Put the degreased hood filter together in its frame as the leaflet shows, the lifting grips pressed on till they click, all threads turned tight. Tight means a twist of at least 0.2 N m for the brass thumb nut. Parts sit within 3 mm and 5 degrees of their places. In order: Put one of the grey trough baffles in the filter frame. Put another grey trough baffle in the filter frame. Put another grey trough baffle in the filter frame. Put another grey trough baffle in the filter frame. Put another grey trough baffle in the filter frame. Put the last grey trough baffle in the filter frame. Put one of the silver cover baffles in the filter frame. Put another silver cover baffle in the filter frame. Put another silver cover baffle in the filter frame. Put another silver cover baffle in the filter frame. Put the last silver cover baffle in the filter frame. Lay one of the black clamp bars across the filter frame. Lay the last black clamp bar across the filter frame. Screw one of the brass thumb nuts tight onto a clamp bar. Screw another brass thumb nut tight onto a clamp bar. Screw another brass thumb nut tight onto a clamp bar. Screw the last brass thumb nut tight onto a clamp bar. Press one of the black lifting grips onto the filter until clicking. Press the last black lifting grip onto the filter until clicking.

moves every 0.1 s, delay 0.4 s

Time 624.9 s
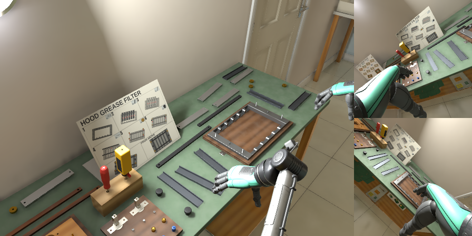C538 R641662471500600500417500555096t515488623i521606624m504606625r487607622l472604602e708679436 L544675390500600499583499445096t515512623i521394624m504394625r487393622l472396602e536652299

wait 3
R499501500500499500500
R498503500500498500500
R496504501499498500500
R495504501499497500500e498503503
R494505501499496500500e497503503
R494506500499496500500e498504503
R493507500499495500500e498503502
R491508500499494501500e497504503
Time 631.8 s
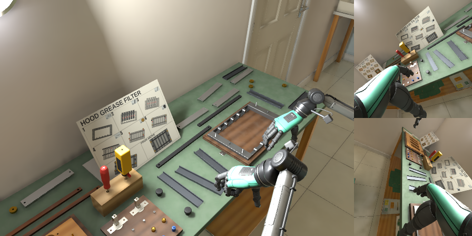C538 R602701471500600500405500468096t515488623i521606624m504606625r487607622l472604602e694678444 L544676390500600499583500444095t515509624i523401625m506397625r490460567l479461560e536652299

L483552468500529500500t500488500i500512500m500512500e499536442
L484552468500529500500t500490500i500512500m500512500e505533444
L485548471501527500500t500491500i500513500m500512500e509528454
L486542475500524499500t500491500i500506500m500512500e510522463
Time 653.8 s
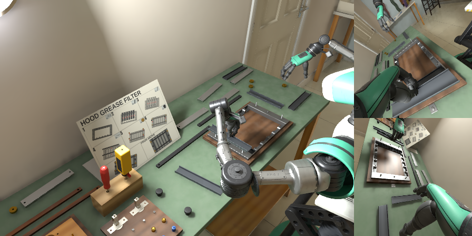C538 R654701598500600500401500487096t515488623i521606624m504606625r487607622l472604602e739678554 L564722511499600497430497428000t515460624i524447625m506447625r490458556l478459551e546684414

L502511502
L500505499
hold
hold
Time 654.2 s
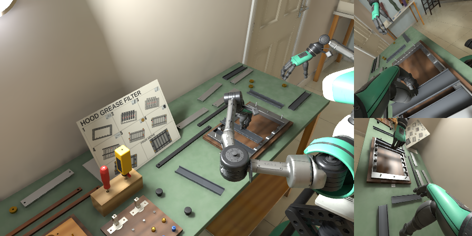C538 R654701598500600500401500487096t515488623i521606624m504606625r487607622l472604602e739678554 L579725526498600497430496429000t515460624i524447625m506447625r490458556l478459551e547685430

hold
L500500500
L500501500501499501500
L500502500501498501500
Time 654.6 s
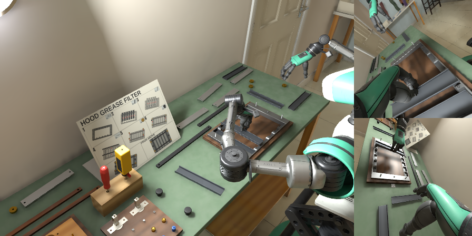C538 R654701598500600500401500487096t515488623i521606624m504606625r487607622l472604602e739678554 L579728526498600497430497429000t515460624i524447625m506447625r490458556l478459551e548687430

L500502500501497501500
L500503500
L500504500
L500505500
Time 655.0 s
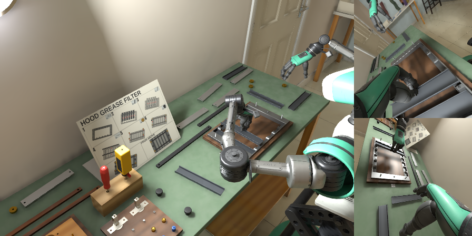C538 R654701598500600500401500487096t515488623i521606624m504606625r487607622l472604602e739678554 L579728527497600498430497428000t515460624i524447625m506447625r490458556l478459551e548687430

L500505500
L500505499
L500505499
L500505500
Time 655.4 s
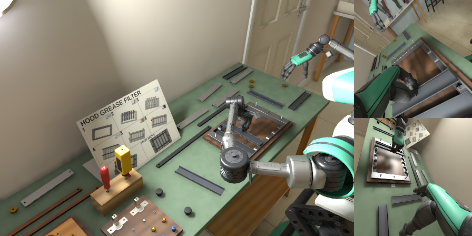C538 R654701598500600500401500487096t515488623i521606624m504606625r487607622l472604602e739678554 L579730527497600498432497427000t515460624i524447625m506447625r490458556l478459551e547687429

L500505500
L500505500t502490497r500499499l500499500
L500505500
L500506500
